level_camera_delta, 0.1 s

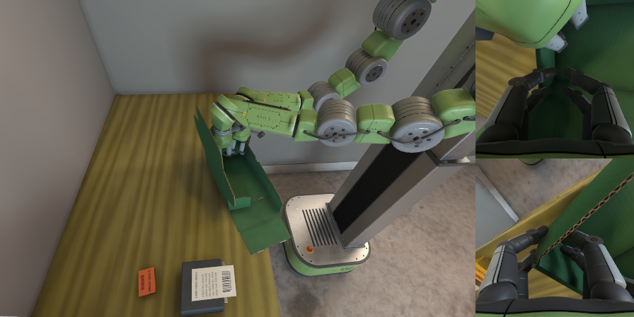R 58 734 675, 0 100 0, -37 0 -93, 3, tips 19 -16 143, 18 3 140, -18 16 145, -18 -13 143. L -29 675 617, -8 96 26, 39 27 -88, 9, tips 18 20 147, 18 -5 144, -18 -11 145, -18 20 147. Base. Camera 1546, 5 76 65, 100 -7 0

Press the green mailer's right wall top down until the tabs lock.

R501502500500501500497t499504499i500496499m500485494r500508497 L505478491497501500497t500501500i500497499m500494501r500500500 B500500500
